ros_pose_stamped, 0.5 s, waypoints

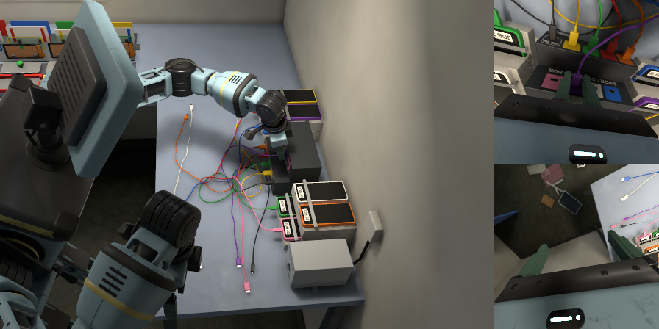R 419 -249 382, 0 0 -100, 0 100 0, 110. L 635 369 114, 25 5 -97, -19 98 0, 22. Base. Camera 523 -656 1184, 1 67 -74, 100 7 7
right_pose: {position: {x: 0.4195, y: -0.2485, z: 0.3820}, orientation: {x: -0.001, y: 1.000, z: 0.001, w: 0.002}}
right_gripper: {position: 0.1100}
left_pose: {position: {x: 0.6345, y: 0.3692, z: 0.1135}, orientation: {x: -0.096, y: 0.987, z: 0.014, w: 0.130}}
left_gripper: {position: 0.0217}
base: {forward: 0.0000, left: 0.0000, turn_left: 0.000}

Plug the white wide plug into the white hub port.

right_pose: {position: {x: 0.4197, y: -0.2485, z: 0.3819}, orientation: {x: -0.001, y: 1.000, z: 0.001, w: 0.001}}
left_pose: {position: {x: 0.6062, y: 0.3392, z: 0.1476}, orientation: {x: -0.030, y: 0.991, z: 0.005, w: 0.130}}
base: {forward: 0.0002, left: 0.0000, turn_left: -0.001}
